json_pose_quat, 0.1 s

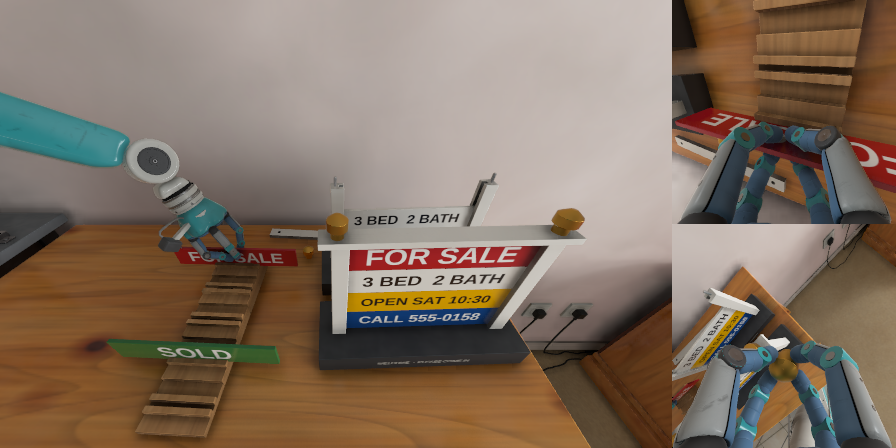R 456 -177 335, 44 11 -89, -81 -38 -44, 21, tips 0 -17 123, 17 0 123, 0 18 123, -17 0 123. L 390 389 75, 15 -37 -92, -91 31 -28, 7, tips 0 11 123, 11 0 123, 0 -10 123, -10 0 123. Base. Head 26 37. Camera 154 38 427, 72 35 -60, 44 -90 0
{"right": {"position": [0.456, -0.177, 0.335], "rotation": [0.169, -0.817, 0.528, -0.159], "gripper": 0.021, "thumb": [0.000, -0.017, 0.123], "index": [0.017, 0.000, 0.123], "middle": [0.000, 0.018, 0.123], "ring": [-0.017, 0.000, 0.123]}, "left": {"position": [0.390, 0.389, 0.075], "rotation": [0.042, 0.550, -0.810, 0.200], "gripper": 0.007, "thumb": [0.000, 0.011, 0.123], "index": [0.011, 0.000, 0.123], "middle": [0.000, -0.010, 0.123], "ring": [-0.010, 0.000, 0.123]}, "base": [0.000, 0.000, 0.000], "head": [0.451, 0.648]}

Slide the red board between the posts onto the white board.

{"right": {"position": [0.456, -0.177, 0.336], "gripper": 0.006, "thumb": [0.000, -0.006, 0.117], "index": [0.002, -0.002, 0.116], "middle": [-0.003, 0.001, 0.114], "ring": [-0.002, -0.002, 0.116]}, "left": {"gripper": 0.000, "thumb": [0.000, -0.004, 0.114], "index": [-0.012, 0.000, 0.108], "middle": [0.000, 0.012, 0.108], "ring": [0.013, 0.000, 0.107]}, "head": [0.450, 0.648]}
